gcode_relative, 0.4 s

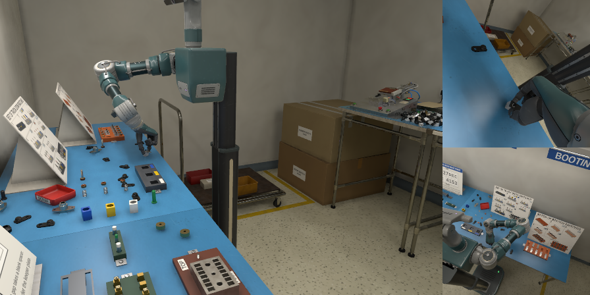R 271 -37 927, 1 0 -100, -87 -49 -1, 5, tips 15 31 125, 16 59 126, 6 43 74, -10 40 66, -21 39 59. Base. Camera 543 1381 1389, -39 -87 -30, -91 41 1

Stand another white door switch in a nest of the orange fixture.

G91 G1 X0.5 Y0.4 Z7.0 A0.0 B0.0 C0.0 S0.2
M100 (thumb) 0.9 11.0 -4.7
M100 (index) 1.1 -9.5 -5.1
M100 (middle) 0.0 0.0 -3.1
M100 (ring) 0.1 0.0 -3.0
M100 (little) 0.0 0.0 -2.7
